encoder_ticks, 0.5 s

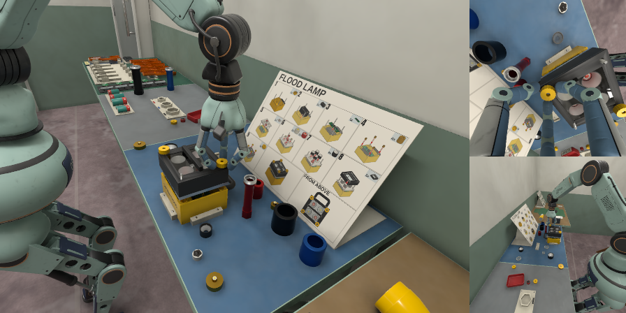R joints 47 32 88 8 54 -168, 366 -399 140, 0 0 -100, -44 90 0, 30, tips 0 -23 147, 20 11 147, -20 11 146. Torso joints 255. Base. Camera 124 -820 459, 46 71 -53, 85 -52 5
2580,2417,3051,2143,2658,140,30,0,-23,147,20,11,147,-20,11,146,255,0,0,2048

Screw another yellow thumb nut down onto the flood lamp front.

2580,2416,3053,2143,2655,177,20,0,-18,147,16,8,147,-16,9,146,255,0,0,2048
